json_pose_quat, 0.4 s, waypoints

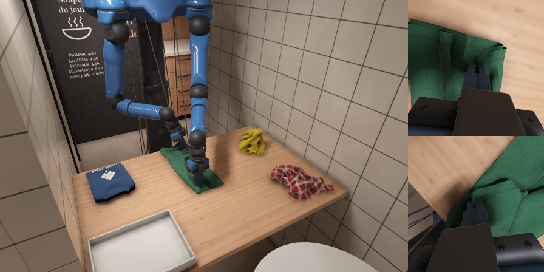R 289 13 39, 13 35 -93, 85 -51 -7, 3. L 563 -41 18, 12 -5 -99, 8 -100 6, 5. Base. Camera 1377 -459 829, -75 41 -52, 47 88 1
{"right": {"position": [0.289, 0.013, 0.039], "rotation": [0.122, -0.858, -0.477, -0.143], "gripper": 0.003}, "left": {"position": [0.563, -0.041, 0.018], "rotation": [0.025, 0.997, 0.043, 0.059], "gripper": 0.005}, "base": [0.000, 0.000, 0.000]}

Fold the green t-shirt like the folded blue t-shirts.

{"right": {"gripper": 0.000}, "left": {"position": [0.565, -0.042, 0.022], "rotation": [0.020, 0.997, 0.036, 0.064], "gripper": 0.004}}
